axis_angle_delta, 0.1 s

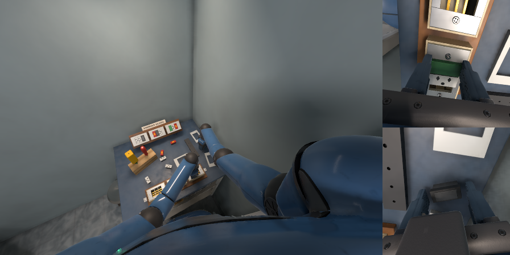R 594 -270 29, 0 0 -100, 53 -85 0, 62. L 393 -108 66, 1 0 -100, 99 17 1, 46. Base. Camera 105 -23 932, 60 -18 -78, -28 -96 0

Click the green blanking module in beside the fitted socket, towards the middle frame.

right position: 0.0 0.0 0.1; rotation: -0.41 -0.79 0.46 0.1; gripper: 3.7
left position: -0.1 0.0 0.4; rotation: 0.38 0.91 -0.13 0.2; gripper: 6.1
base: 0.0 0.0 0.0
